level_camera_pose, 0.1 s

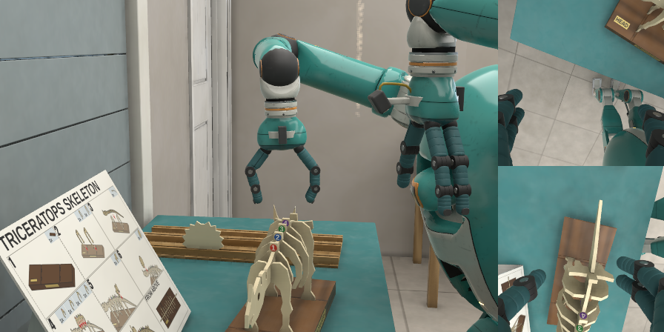R 65 278 1205, 4 100 -2, 100 -4 -1, 80, tips 0 -49 145, 12 48 146, -12 48 146. L 231 186 840, 0 100 1, -18 -1 98, 126, tips 0 75 145, 12 -74 147, -12 -74 147. Base. Camera 485, 0 18 98, 100 0 0
R516569551504600498600496499080t500500500i500500500m500500500 L558547460500600501482499598126t500500500i500500500m500500500 B500500500

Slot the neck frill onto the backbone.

R509572562504600499598496522081
